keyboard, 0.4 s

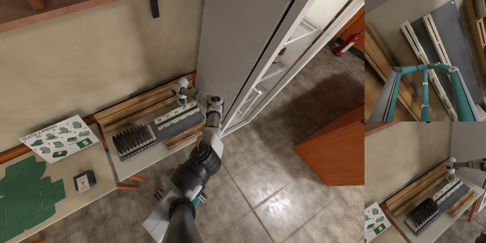R 10 1176 732, 4 100 -4, -47 -2 -88, 1, tips 0 -4 200, 7 6 200, -6 4 199. Base. Head -49 64. Camera 1270, 0 90 43, 100 0 0

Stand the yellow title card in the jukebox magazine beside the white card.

> d2 r17 s2 z6 thumb 0 -5 0 index 4 2 0 middle -4 2 0
